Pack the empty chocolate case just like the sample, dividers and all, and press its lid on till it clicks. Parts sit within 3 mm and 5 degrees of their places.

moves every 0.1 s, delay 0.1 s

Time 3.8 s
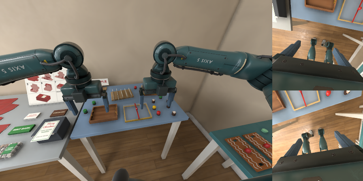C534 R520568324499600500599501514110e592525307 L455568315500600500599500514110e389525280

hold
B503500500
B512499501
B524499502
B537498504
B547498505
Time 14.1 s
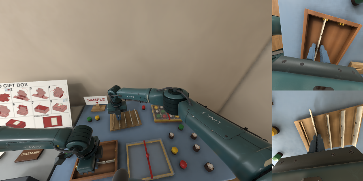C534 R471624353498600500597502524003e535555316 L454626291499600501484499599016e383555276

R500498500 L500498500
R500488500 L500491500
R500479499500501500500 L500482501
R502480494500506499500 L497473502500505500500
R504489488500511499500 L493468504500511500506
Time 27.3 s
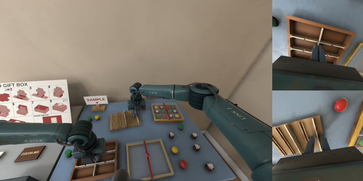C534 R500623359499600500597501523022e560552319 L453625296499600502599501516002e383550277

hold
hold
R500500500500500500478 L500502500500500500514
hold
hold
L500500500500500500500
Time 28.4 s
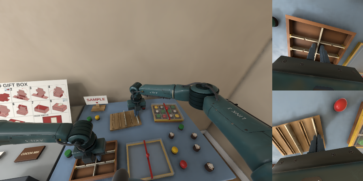C534 R500623359499600500597501523002e561551319 L453625296499600501599501516016e383551277

R490483482501501500500 L497471507500499500500
R483491471 L493469516500498500506
R479497463501502500500 L488473529
R476499459501502500500 L484480539499498500500
R475500457501502500500 L483488544499498500500
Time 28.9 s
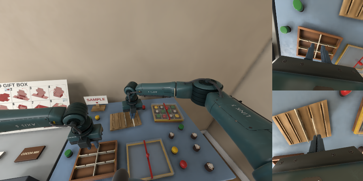C534 R492616347499600502598500521002e561547319 L449610305499600501598501518022e381543275

R475500457501502500500 L482494546500498500500e504494505
R476501458501502501500 L482499546500498500500
R476500458501502501500 L482500546500498500500
R476501457501502500500 L482502546500498500500
R476500457501502500500 L481501547500498500500
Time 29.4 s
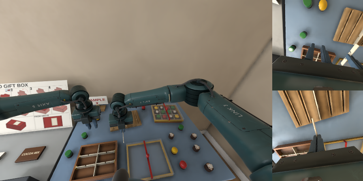C534 R479617324499600505598500517002e554547319 L440609329500600500598500522022e384543278

R476500458 L482502546500498500500
R476501459501502501500 L485504538
R476502459 L489506527501499500500
R480504465501502500500 L494505515
R486506475
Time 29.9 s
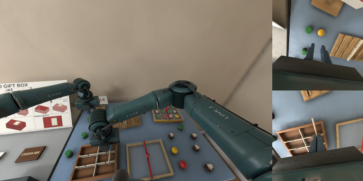C534 R467617303499600506599500514002e540548318 L432610348501600499597500524022e391545285

R493506486 L500501502
R497503495500500501500
hold
hold
hold
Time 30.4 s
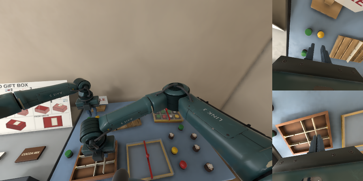C534 R464619298498600507599501513002e534550316 L432610349500600500597500524022e392545286

R500501501500499500500
R499503501
R499505501
R500506500
R500505499
R500504498499500500500
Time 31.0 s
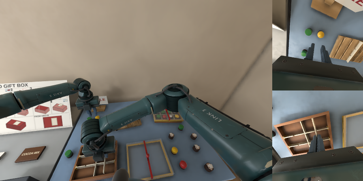C534 R464621298498600507599501514002e534551316 L432610348500600500597500524022e392545286

R500505498496500499500
R500507499493500499500
R500510500
R500512500498500500500
R500508500
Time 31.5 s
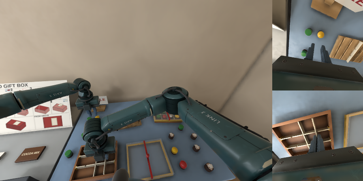C534 R464625298499600500599501514002e534554316 L432610348500600500597500524022e392545286

hold
hold
R500500500500500500514
hold
hold
hold
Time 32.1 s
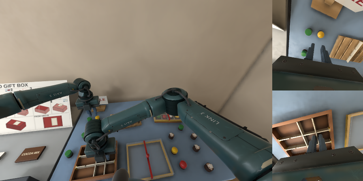C534 R464626297499600500599501514010e534555316 L432610348500600500597500524022e392545286

R500496500 L504498500
R500487500 L510495501
R506479501500501500500 L523494503
R517476502500504500500 L537496505
R531480504500508500528 L548499506500500501500
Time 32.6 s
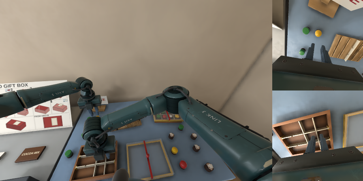C534 R465622297499600500599501514016e536552316 L437609349500600500597500524022e394545288

R544488505500510500500 L552500507e534498521
R552495506500511499500e549491505 L552501507e536498521
R555499505500511499500e554492502 L552502507
R555500505499510500500e555494497 L551506506
R556501505499510500500 L549512506501500500500
